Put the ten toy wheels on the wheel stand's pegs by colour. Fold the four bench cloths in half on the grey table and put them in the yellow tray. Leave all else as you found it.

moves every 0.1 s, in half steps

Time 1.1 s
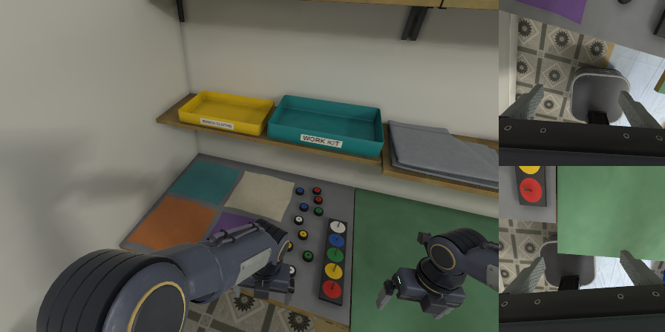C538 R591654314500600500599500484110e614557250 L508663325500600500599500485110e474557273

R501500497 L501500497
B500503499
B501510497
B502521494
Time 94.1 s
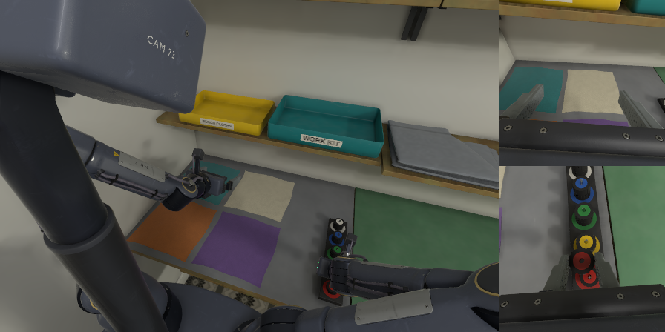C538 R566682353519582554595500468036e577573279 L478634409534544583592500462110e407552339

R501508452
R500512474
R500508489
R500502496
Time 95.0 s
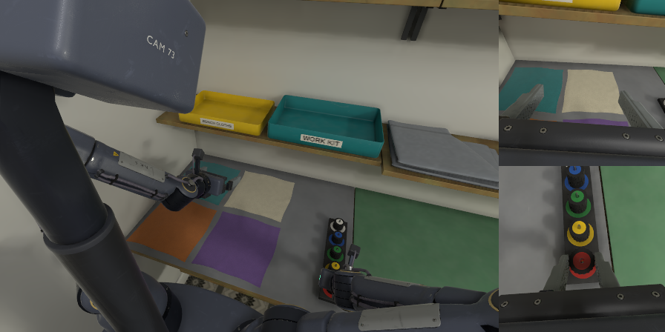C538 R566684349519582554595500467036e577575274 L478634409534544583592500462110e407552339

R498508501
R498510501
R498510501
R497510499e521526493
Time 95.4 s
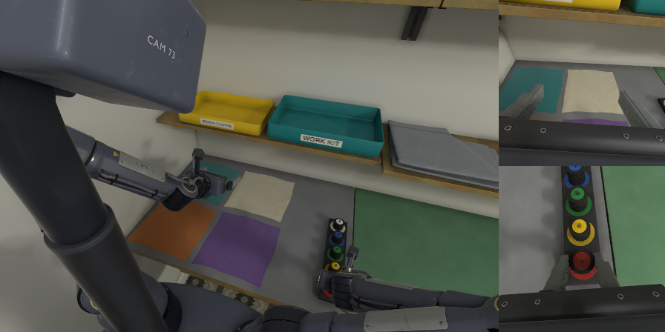C538 R566687349519582554595500468036e581579274 L478634409534544583592500462110e407552339

R499510498
R499510498
R499510498
R498512501e522528495
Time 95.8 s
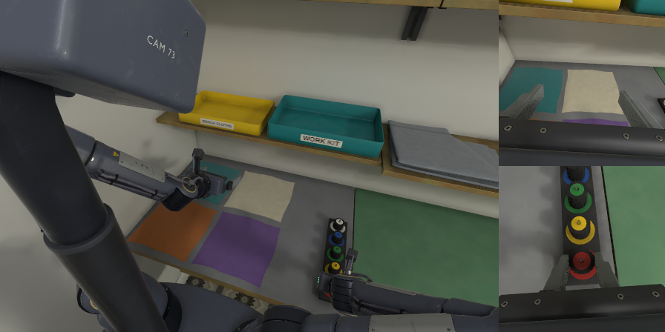C538 R566689349519582554595500468036e585584273 L478634409534544583592500462110e407552339

R498512501e521532493
R497510499e517528493
R499508498
R499508498
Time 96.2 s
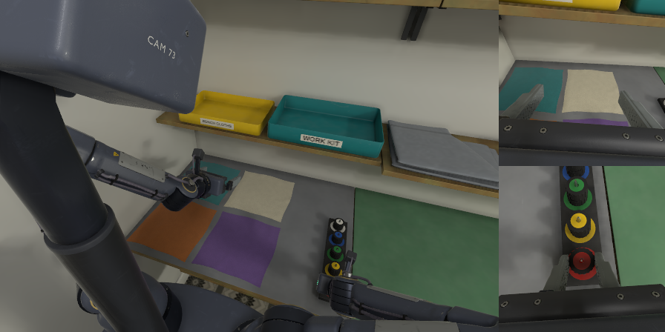C538 R566692349519582554595500467036e588589271 L478634409534544583592500462110e407552339

hold
R498502501
hold
hold
R499500498500500500512
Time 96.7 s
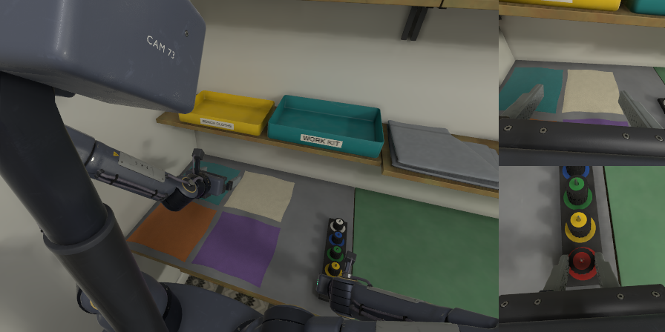C538 R566692349519582554595500468036e589591271 L478634409534544583592500462110e407552339

hold
hold
hold
hold
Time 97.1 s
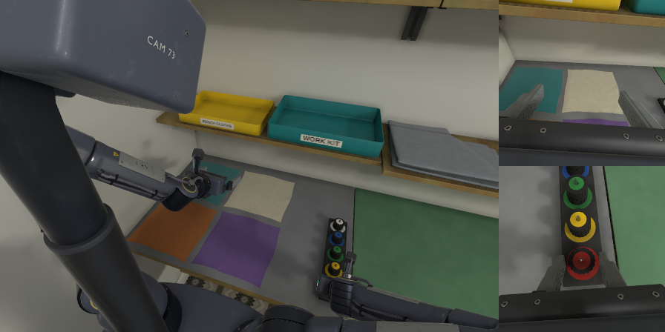C538 R566692349519582554595500468048e589591271 L478634409534544583592500462110e407552339

hold
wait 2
R500486500 L497504497499504503500
R498472501 L497510493498506505500
R489456500 L494516490495512509500
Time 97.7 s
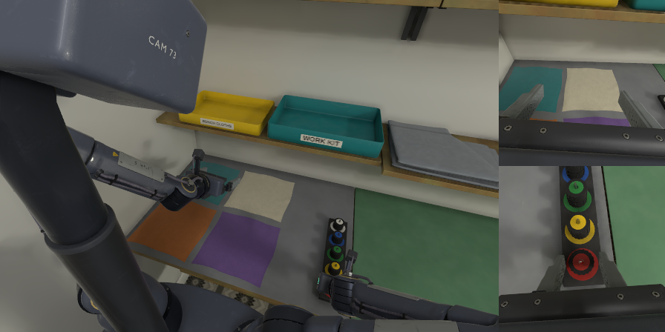C538 R566690349519582554595500468048e586586271 L478635409535545582592501460110e407552339

R482450503499498498500 L494522485495516513500
R477462503497488497500 L490528482492520518500
R476484504492478497500 L492532480491524519500
R468498507490472496500 L491532478491524519500
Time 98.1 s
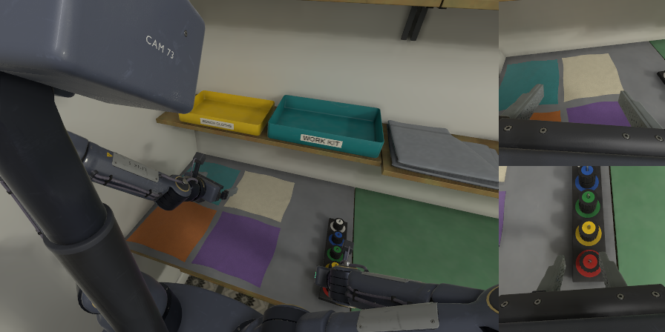C538 R562682350516583553597497475048e576573275 L477641405541554574584509447110e404553338

R460502508489470494500 L491534478491524521500
R457502507489470494500 L491534478491524521500
R457502507487470495491 L491534478491524519460
R456502508487470495500 L491534478491524519460
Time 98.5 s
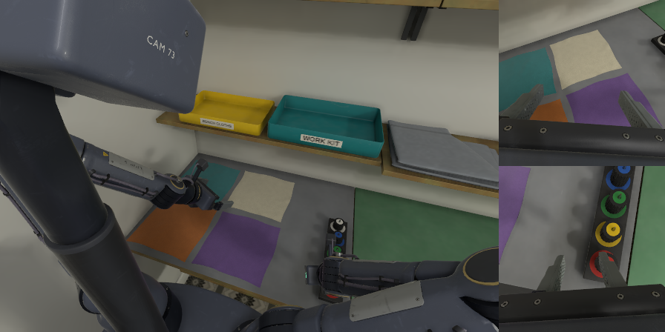C538 R553683351508587548600492498048e573569283 L475648401544565562571517432110e403553337

R456502508489470494500 L489536479490524522460
R457504507489470494500 L490536476490526522460
R459504506487470495500 L491534478491524519460
R461502505489474494500 L490530480492522518466
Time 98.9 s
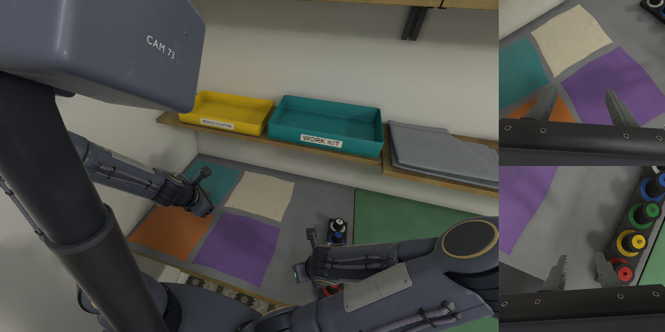C538 R544684353502591541597488521039e572568292 L473656396543576549555521419068e405553338

R466502506491476495500 L490526482494520516500
R467502505491478495500 L490524482494520516500
R464502507490476496500 L488528481492522518500
R459502506488472496500 L488532477491524521500
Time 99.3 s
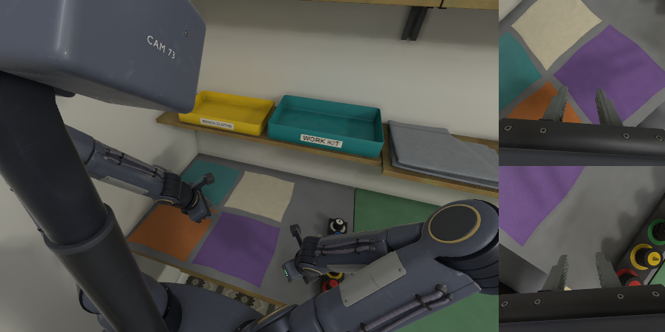C538 R537685355499594535591487539039e572569299 L471661393540583539539523411041e406553341

R459502506487470495500 L488534477490524522500
R459502506489470494500 L488534477490526522500
R457502505489470494500 L487534475491526519500
R458502504489470494500 L487532475491524519500
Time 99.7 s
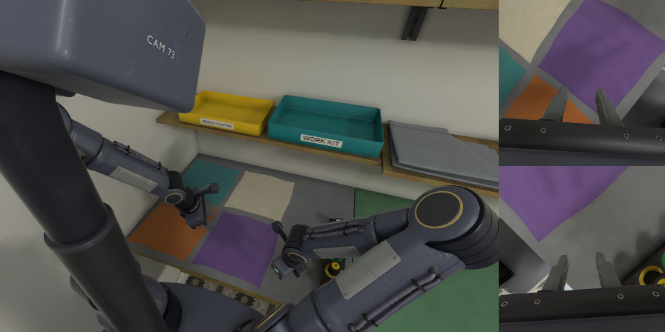C538 R528685356496597525580488559039e572571309 L469669388533591525519520404041e406555348

R459502506489470494500 L488532477491524521500
R459502506489472494500 L487532479491524521500
R459502506487472495500 L487530479491524521500
R461502505488470496500 L484530478491524519500
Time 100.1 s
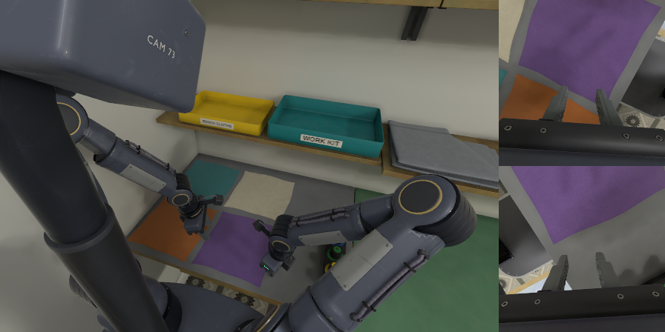C538 R519686358496599515564490576039e572576320 L466676384521597514498515401041e410557355

R461502505490470496500 L487528479491524519500
R465502504489470494500 L488526481491524521500
R468502502489470494500 L489524485491526521500
R473506503489472494500 L490524487492524518500
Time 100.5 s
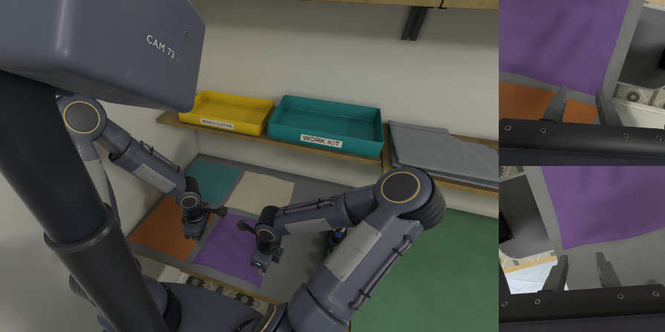C538 R512687359498600506545496589039e570580330 L463682380508600504478506403041e415560363

R471512503490476496500 L489534483494518516500
R470524506492480497500 L489548483494514511500
R476542506 L493560488
R486554502 L495560493501502502500e564526534
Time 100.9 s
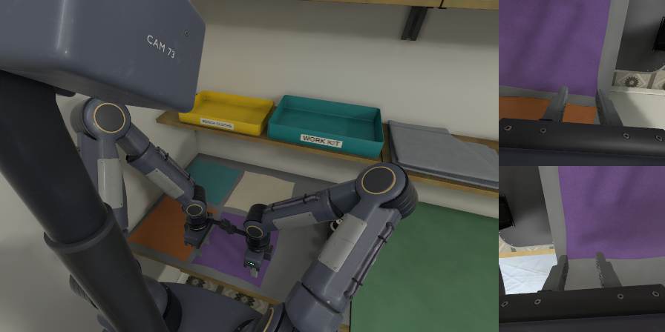C538 R506692360500600500532500595039e566587342 L461692377500600499468500405041e423565371

R495546498500500500500 L498546496
R499528498 L498528496
R499512498 L499512498
L499502498
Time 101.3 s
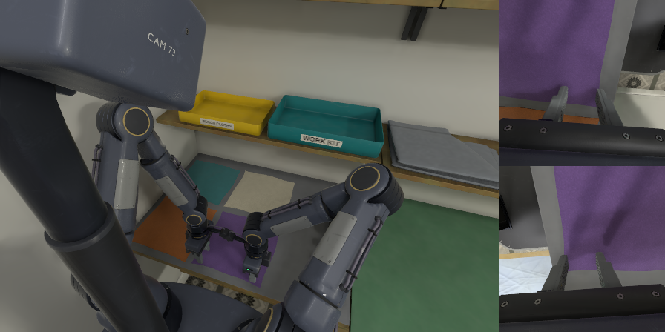C538 R506699360500600500532500595039e564591347 L461699377500600500468500405041e432568374

hold
hold
L499500498
R499500498 L499502498
R499502498 L499504498
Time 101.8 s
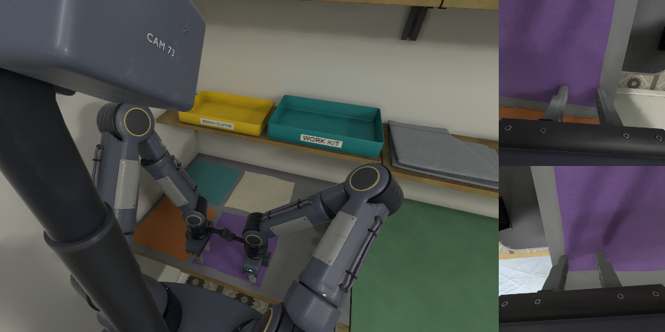C538 R505700360500600500532500595039e564591347 L461700377500600500468500405041e432568375

R499504498
R500504500 L499504498
R500504500 L499504498
R499504498 L499504498
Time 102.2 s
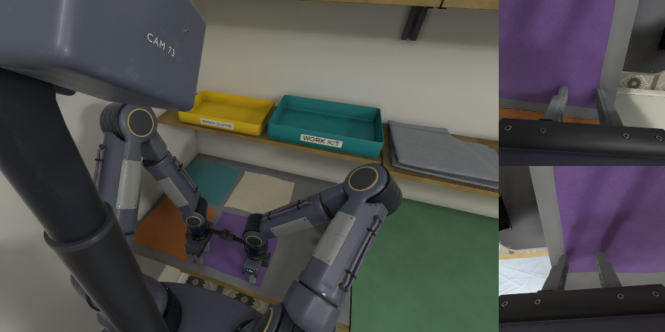C538 R506701360500600500532500595039e564592347 L461701377500600500468500405041e433569375

R499504498 L502504499
R499504498 L500504500
R500504500 L499504498
R499504498 L499504498
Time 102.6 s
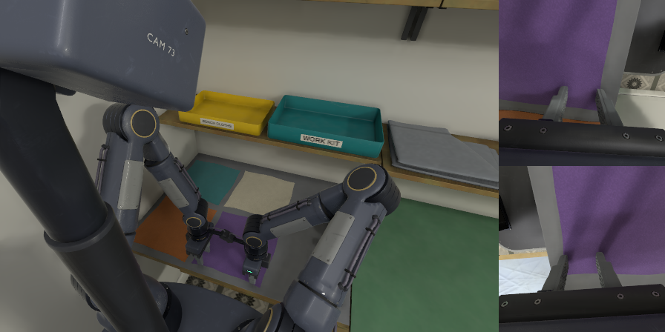C538 R505702361500600500532500595039e564593348 L461702377500600500468500405041e434569375

R499504498 L499504498
R499504498 L499504498
R500504500 L499504498
R499504498500500500495 L499504498500500500494
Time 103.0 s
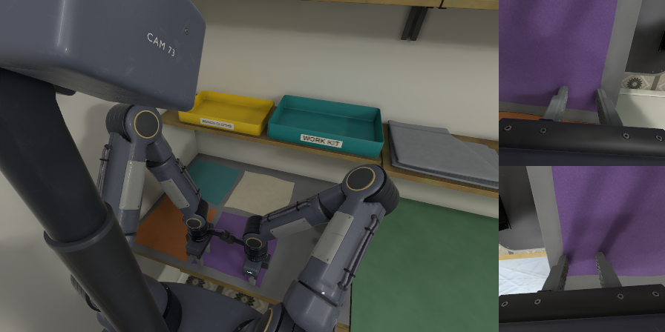C538 R505703360500600500532500595039e564593349 L461703377500600500468500405041e436570376

R499504498
R499504498500500500494 L499504498500500500493
L499504498500500500504
R500502500 L501504502500498500490
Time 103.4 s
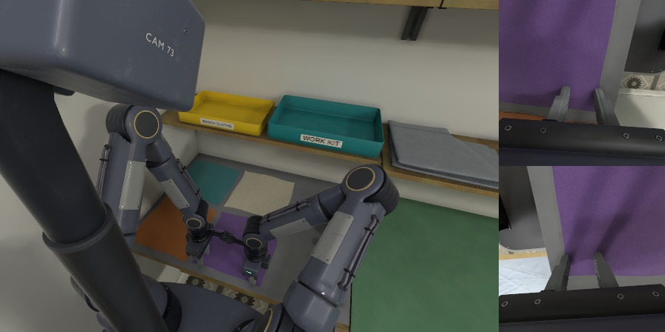C538 R505703360500600500532500595034e564593349 L461703376500600500468500405035e436570376

hold
R500504500500500500495 L500502500502500499495
hold
R499502498 L500502500500500500504
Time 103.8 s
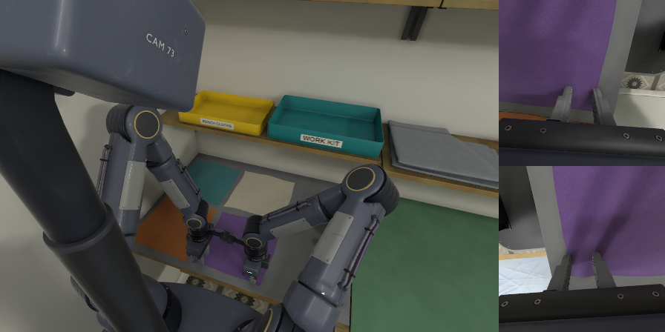C538 R505703360500600500532500595030e564593349 L461703377500600500468500405030e436570376

hold
R499502498502500499494 L499502498500500500494
hold
L499504498
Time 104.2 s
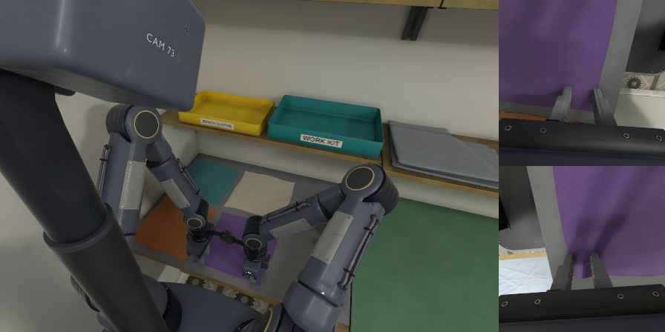C538 R505703360500600500532499595024e563593349 L461703377499600500468500405030e436570376

hold
R500504500
L500502500
R500504500500500500494 L500502500499500498494
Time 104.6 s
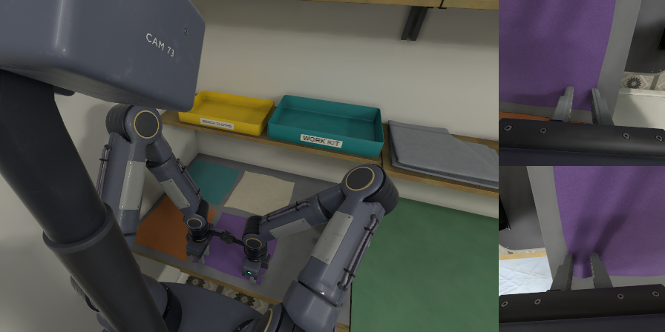C538 R505703360500600500532500595024e563593349 L461703376499600500468500405020e436570376

hold
R500502500 L498504501502500499500
hold
hold
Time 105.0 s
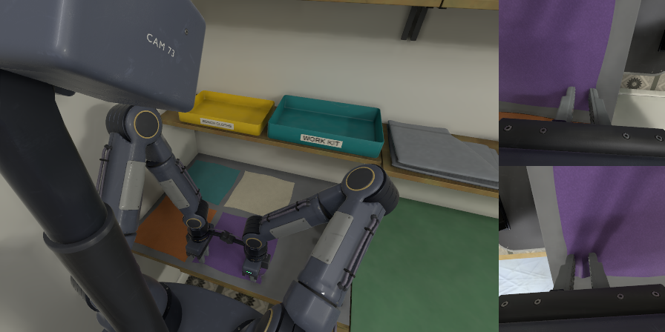C538 R505703360500600500532500595019e563593349 L461703376500600500468500405020e436570376

R501504497 L498502501
R501504497500502500495 L498502501500500500495
hold
hold
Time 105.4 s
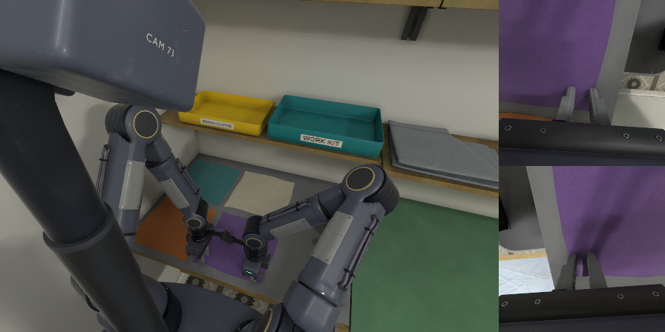C538 R505703360500600500532500595015e564593349 L461703376500600500468500405020e435570376

R501502497
L500504500
hold
R499504498500500500494 L500502500500500500494
hold
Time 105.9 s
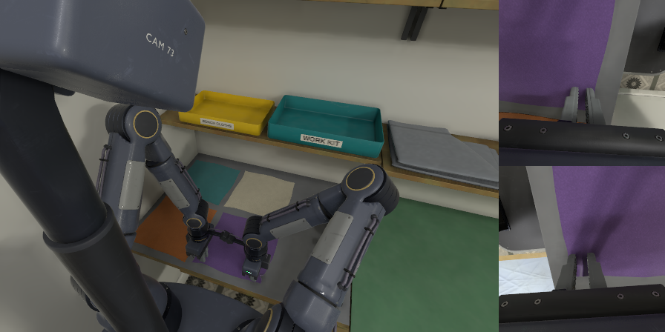C538 R505703360500600500532500595015e564593349 L461703376500600500468499405009e435570376

hold
hold
hold
L499504503
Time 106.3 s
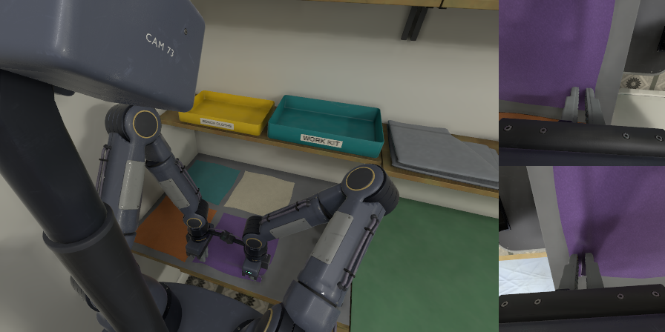C538 R505703360500600500532500595010e564593349 L461703376500600499468499405009e435570376

R502502499500500500497 L499504503502500499497
hold
R502504499 L501502502
L501502502500498500505
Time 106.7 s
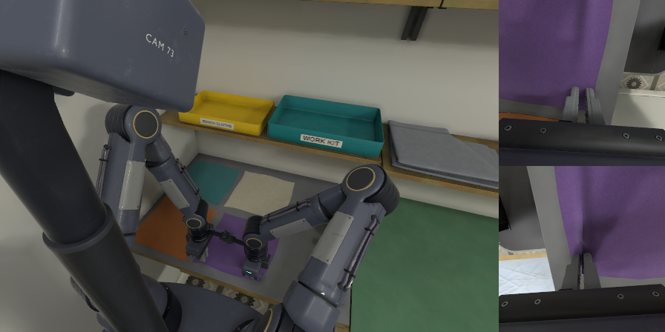C538 R505703360500600500532500595005e564593349 L461703376500600500467500405009e435570376

R499500498 L499500498500500500500
hold
hold
hold
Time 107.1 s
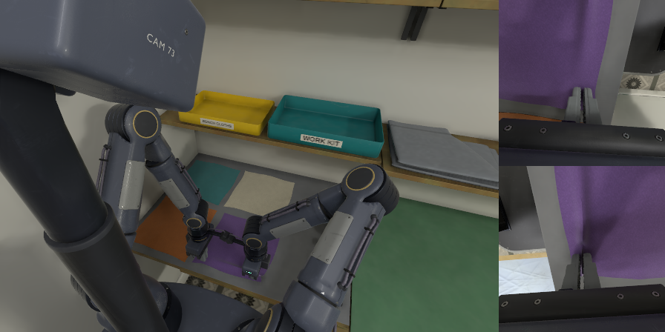C538 R505703360500600500532500595004e564593349 L461703376500600500467500405004e435570376

hold
hold
R500500500500500500495 L499496498
L500492500500500500540
L501488502500500500540
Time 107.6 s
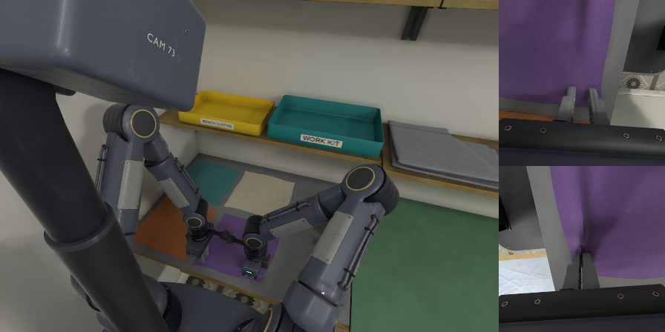C538 R505702360500600500532500595002e564593349 L461702377500600500467500405025e434570376

R499500498 L502486506502500499540
L505492511
L506498515
L503502512
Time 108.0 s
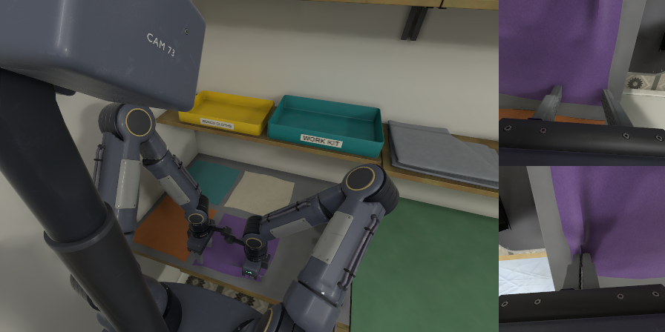C538 R505702360500600500532500595002e564593349 L462700379500600500467500405058e432569376

L503502507
L502500504
hold
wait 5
L498500496
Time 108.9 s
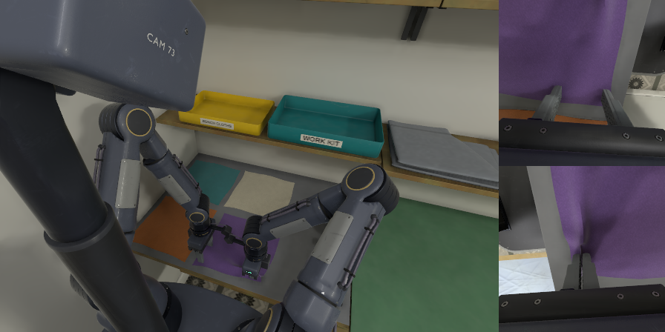C538 R505702360500600500532500595002e564593349 L462700380500600500467500405058e432570377

hold
hold
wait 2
L502502499
L499504498
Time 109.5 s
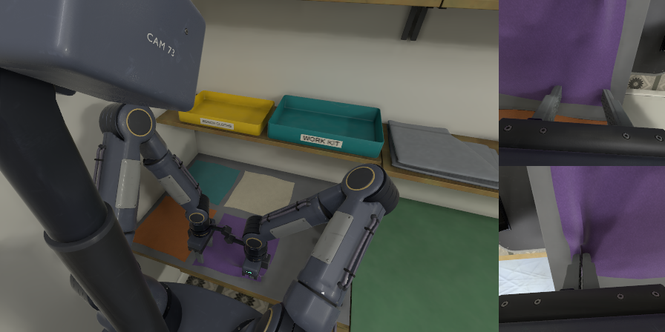C538 R505702360500600500532500595002e564593349 L462701380500600500467500405058e432570377

L499504498
L499504498
L500506500
L499506498
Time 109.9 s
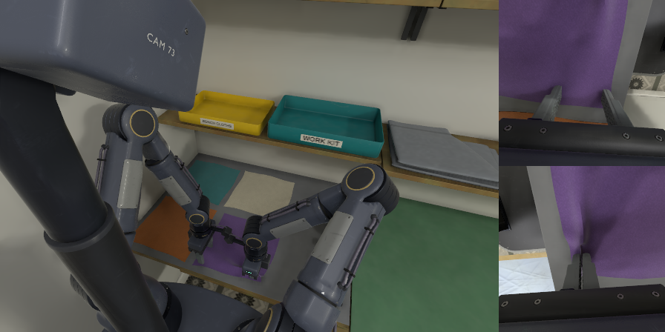C538 R505702360500600500532500595002e564593349 L462702380500600500467500405058e433571377

L499504498
L499504498
L499506498
hold
L499504498
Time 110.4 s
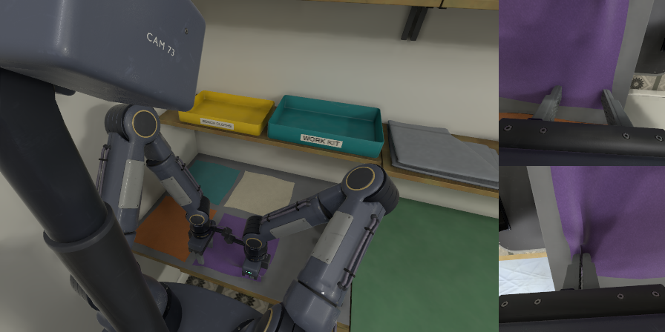C538 R505702360500600500532500595002e564593349 L462703380500600500467500405058e434571378

L499504498500498500494
hold
hold
hold
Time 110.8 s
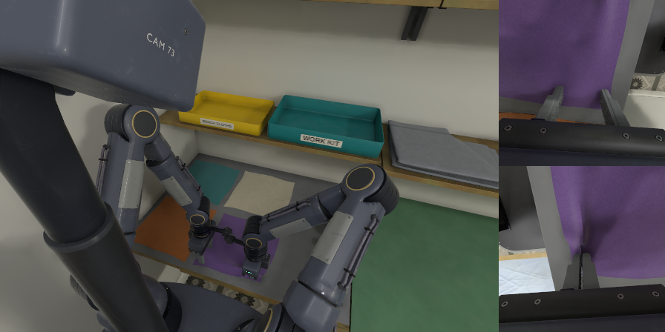C538 R505702360500600500532500595002e564593349 L462703380500600500468500405053e434571378

hold
hold
L499502498500500500495
hold
L500504500
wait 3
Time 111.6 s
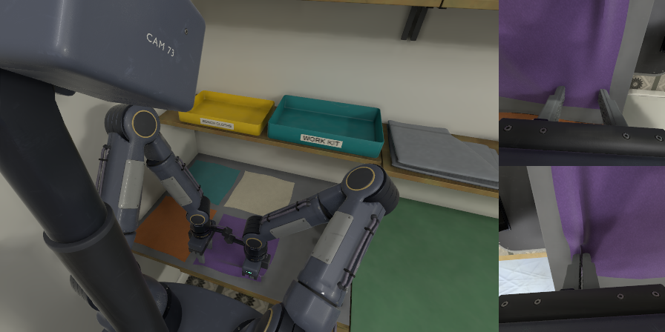C538 R505702360500600500532500595002e564593349 L462703380500600500468500405049e434571378

L499504498500500500494
hold
hold
hold
L499504498500500500494
